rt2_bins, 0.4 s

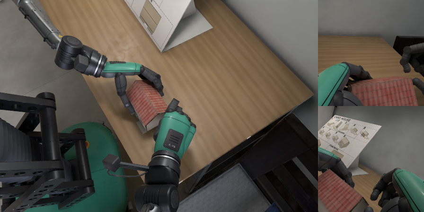R 429 -73 71, 10 61 -79, 63 58 52, 5, tips 20 33 106, 18 62 107, 7 44 75, -10 40 66, -22 39 60. L 392 -2 44, 24 -69 -68, -96 -25 -9, 71, tips 16 -5 125, 21 -91 125, 4 -90 125, -12 -86 122, -27 -90 109. Base. Camera 361 -306 659, 9 41 -91, 96 -28 -3

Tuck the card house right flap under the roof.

0 136 95 138 128 128 128 240 127 127 128 128 128 128 128 128 128 128 128 128 128 128 128 128 128 128 128 128 128 106 128 128 128 128 128 128 128 128 128 128 128 128 128 128 128 128 128 128
